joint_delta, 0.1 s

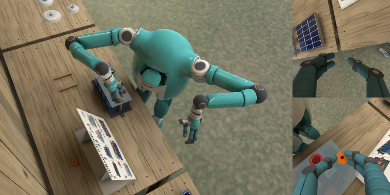R joints 57 68 -37 135 -82 74 -123, 315 -103 160, -2 52 -85, 95 27 14, 19, tips 0 -18 144, 12 15 145, -12 19 146. L joints 88 105 -66 140 -94 78 -81, 374 337 225, 41 12 -90, -68 -62 -39, 31, tips 0 25 145, 12 -24 146, -12 -24 146. Torso joints 481. Base. Camera 1033 285 1493, -51 -17 -84, -47 87 11

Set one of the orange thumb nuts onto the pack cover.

R502500501501500501501501t500499500i500501500m500501500 L500500500500500500500501t500500500i500500500m500500500 B500500500
